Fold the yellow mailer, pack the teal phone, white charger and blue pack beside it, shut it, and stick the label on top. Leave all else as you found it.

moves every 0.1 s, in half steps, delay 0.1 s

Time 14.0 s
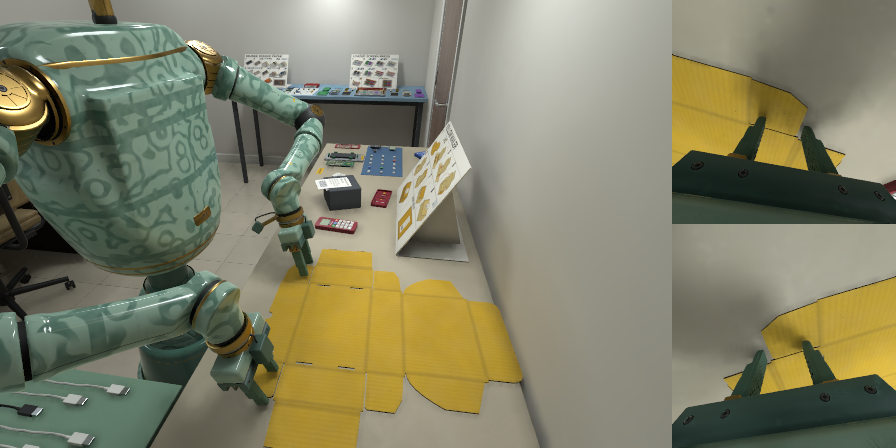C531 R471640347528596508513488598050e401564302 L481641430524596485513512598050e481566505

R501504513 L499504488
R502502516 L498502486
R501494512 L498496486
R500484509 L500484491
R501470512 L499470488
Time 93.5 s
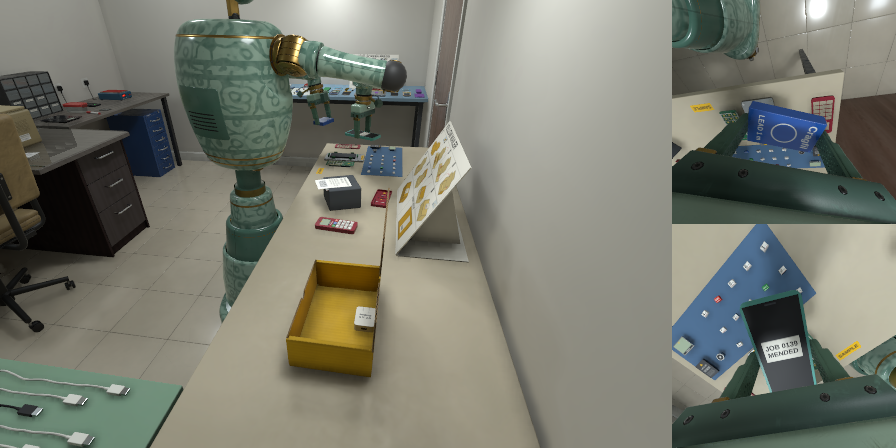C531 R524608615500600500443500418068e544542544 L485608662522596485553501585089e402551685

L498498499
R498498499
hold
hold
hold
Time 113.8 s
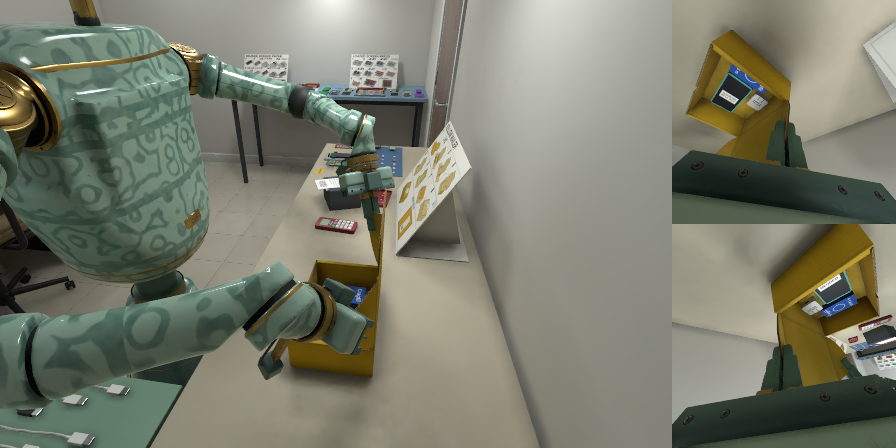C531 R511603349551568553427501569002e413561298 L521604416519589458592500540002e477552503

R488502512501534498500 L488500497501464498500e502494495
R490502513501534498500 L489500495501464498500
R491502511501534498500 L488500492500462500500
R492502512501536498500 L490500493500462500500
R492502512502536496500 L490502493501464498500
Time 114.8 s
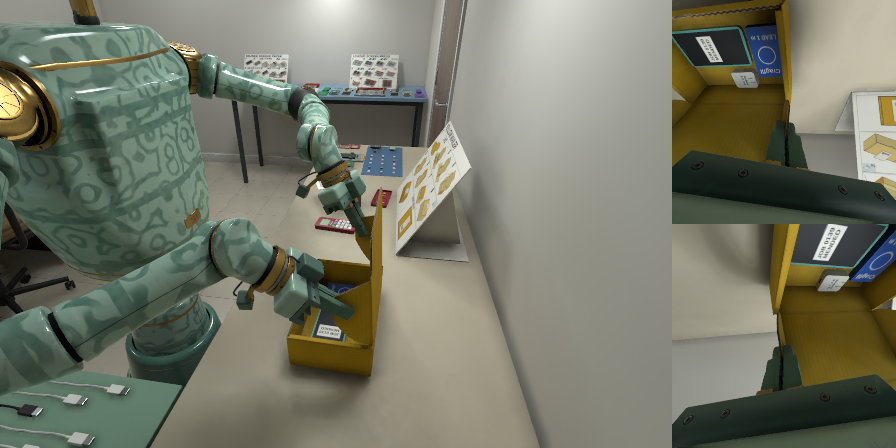C531 R506603355577563508488502599002e408574304 L516604412546586479543499590002e479552495

R492508512501532487500e497550545 L488506492495466491500
R491510511502530481500e490546542 L485508493493470486500
R487512509502526477500 L483510494493474481500
R484516506499520473500 L481514498493480477500e491524481
R480518504497510468500 L479516502493488471500e489526491
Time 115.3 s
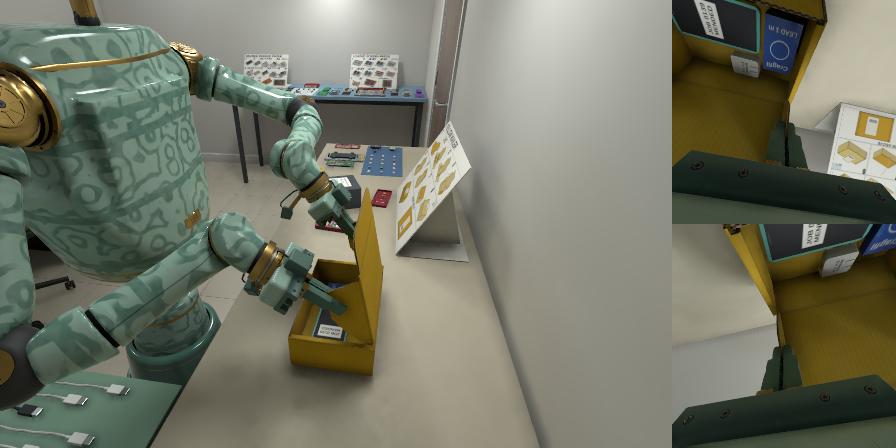C531 R504605358585551485518499598002e406587316 L512606410563577490515501599002e478558488

R479520502493502466500 L479520504495496467500
R478522499491498465500 L480520504498502466500
R479524497491494465500 L481520507500506467500
R481526498489492466500 L483522508500508465500
R486520498489494475500 L487518505501506474500
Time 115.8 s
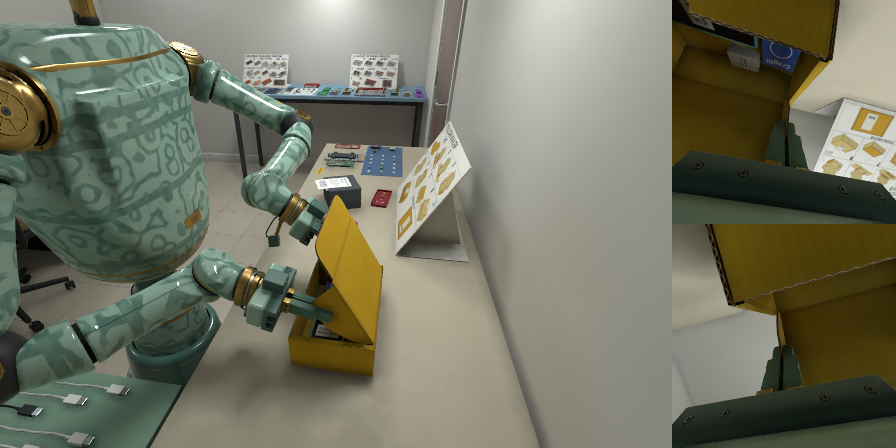C531 R499610359596521482519498598002e395591318 L507611411583554488514501599002e474566487

R492512499496498489500 L492508503501502487500
L497502501e502498496
R498504499500500500500
hold
hold
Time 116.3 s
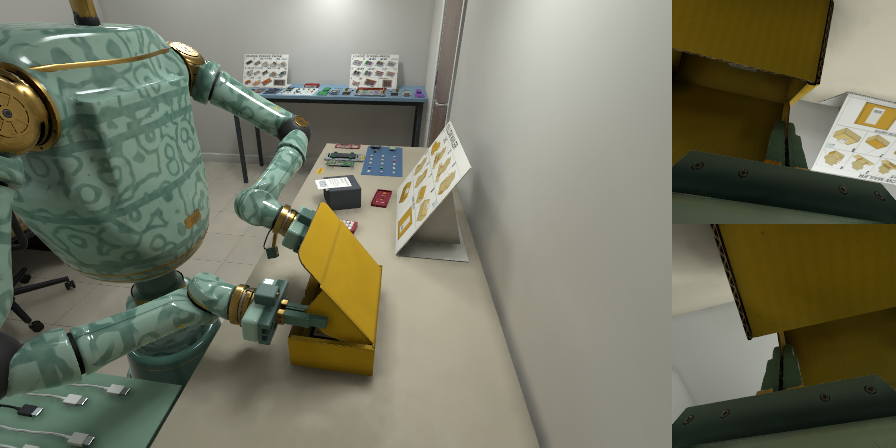C531 R497612359598508484516500599002e392591318 L505614412589543485517499599002e472569487

hold
hold
L504500502
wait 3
L502500501502498501516
hold
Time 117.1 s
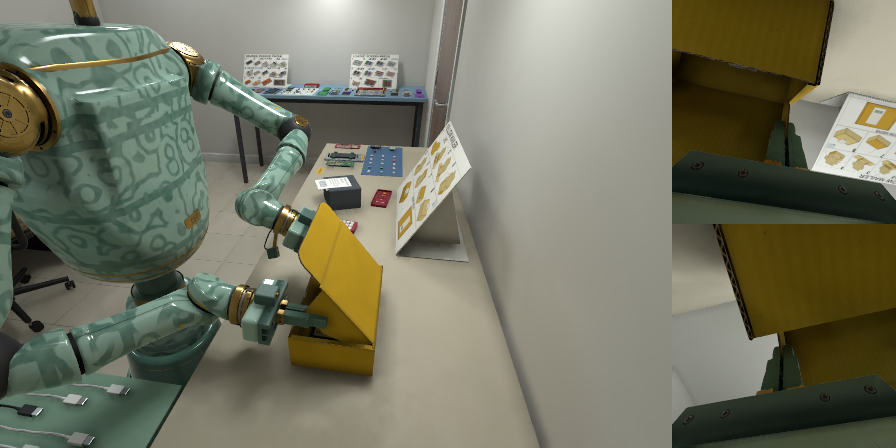C531 R497612359598508484516500599002e392591318 L505614412589543485517499599002e472568487

hold
hold
L477490507
L440472517
L436468539e482520540
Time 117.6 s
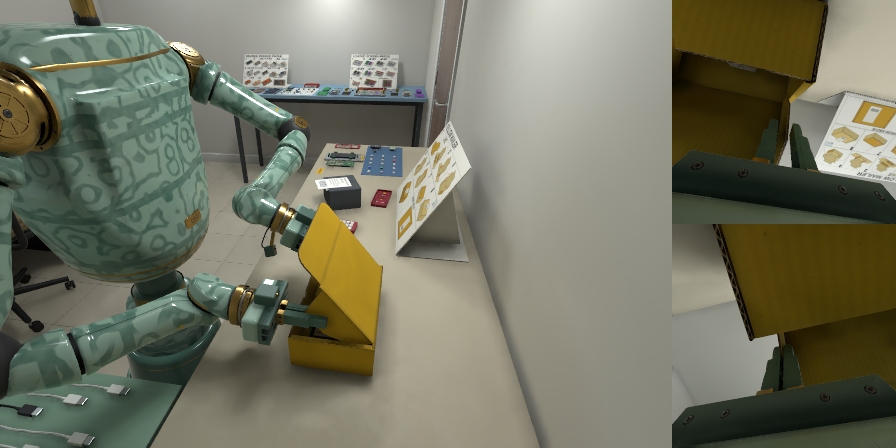C531 R497612359598508484516500599002e392592318 L502612413589544486517499599018e472569488

L471478575e492492571
L503482580504506502500e507460582
R501502498 L519474555511516509503e524430568
L527466528518524513505
L528462517522528514500
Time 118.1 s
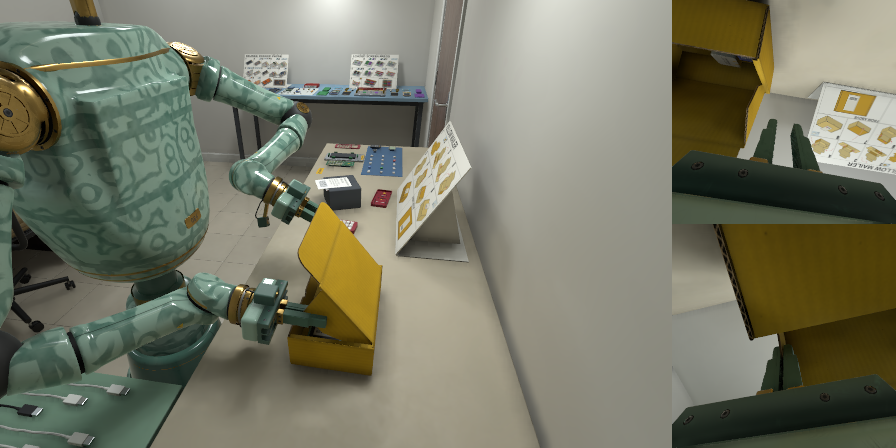C531 R497612359598508484516500599002e392591318 L498605428585548481525495597023e472563504

L525462513522528514500
L523464508521528516500
L523466497521526516505
L524464487519526515500e510422507
L525466478519528515500e509426495
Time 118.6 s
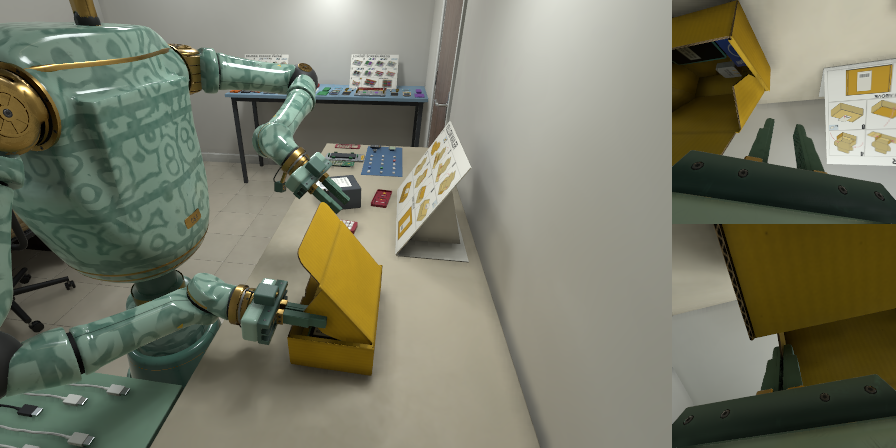C531 R497612359598508485515500599002e392591318 L505595430571564471551482584028e476540513

L523468473519528515500e509430484
L523468469519528515505e509442475
L522468466522528514500e509446469
L520470465520528514500e508448462
L517474466519528515500e507456459
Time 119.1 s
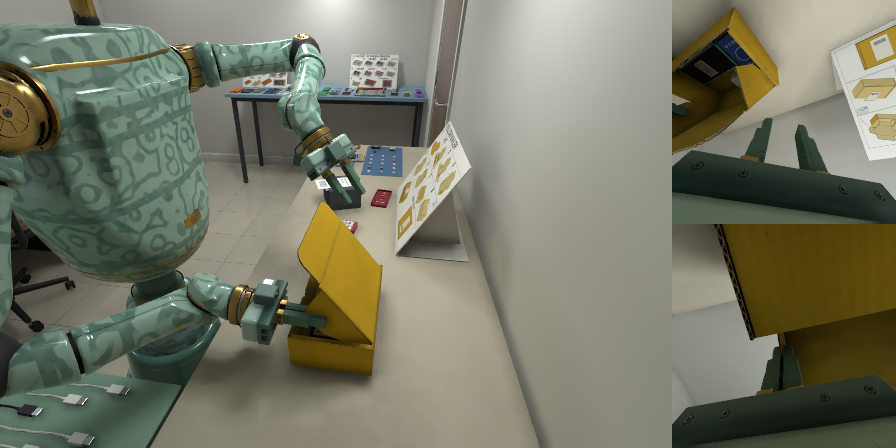C531 R497612359598508485515500599002e392591318 L512587422553579468574476563033e479522509

L514476465519528515505
L508480462520528514500
L504484458520528514500
L499490458521528516500
L493494457521528516505
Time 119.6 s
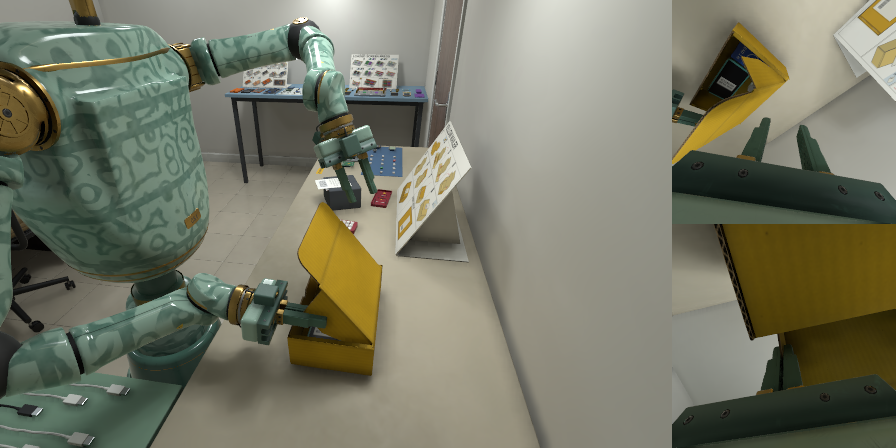C531 R497612359599508485515500599002e392591318 L514581411533590472590479537038e481513496

L487498455519528515500
L484502453520528514500
L484504453520528514500
L484504453520528514505
L484504453520528514500
